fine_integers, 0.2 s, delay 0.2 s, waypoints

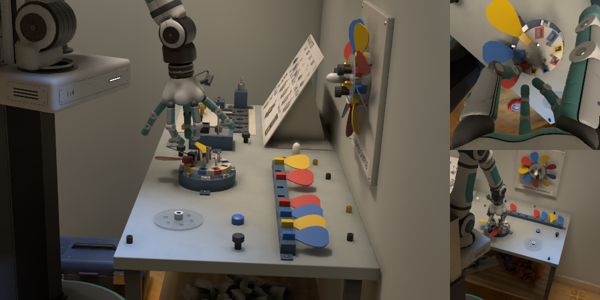R 409 78 115, 9 6 -99, 41 -91 -2, 29, tips 0 -23 146, 107 -35 134, 13 17 146, -13 18 146, -105 -34 136. Camera 1183 -1358 614, -40 86 -31, 90 43 3
40886,7758,11485,-30323,-6484,-1485,2876,0,-2267,14632,10744,-3498,13394,1309,1749,14637,-1319,1838,14636,-10491,-3406,13571

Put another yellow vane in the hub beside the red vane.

43399,10309,11541,-28343,-13127,-1279,2918,0,-2245,14629,11209,-3630,13010,1355,1780,14650,-1283,1808,14593,-11236,-3652,12907
